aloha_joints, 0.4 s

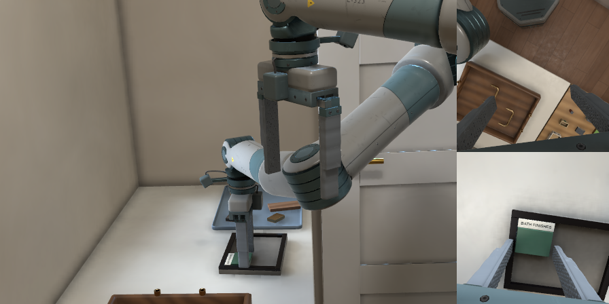R joints 69 -13 100 112 114 85 -61, 428 -507 31, 0 0 -100, -65 -76 0, 69. L joints 107 9 -89 82 107 -95 75, 601 -42 398, 0 0 -100, 0 100 0, 128. Torso joints 772. Base. Camera 1104 654 706, -46 -84 -29, -86 50 -7
[1.875, 0.151, -1.560, 1.435, 1.861, -1.665, 1.301, 1.00, 1.209, -0.230, 1.737, 1.960, 1.995, 1.482, -1.073, 0.54, 0.772, 0.000, 0.000, 0.000]

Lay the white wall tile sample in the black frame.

[1.875, 0.151, -1.560, 1.435, 1.861, -1.665, 1.301, 1.00, 1.228, -0.221, 1.714, 1.983, 1.968, 1.510, -1.119, 0.53, 0.772, 0.000, 0.000, 0.000]
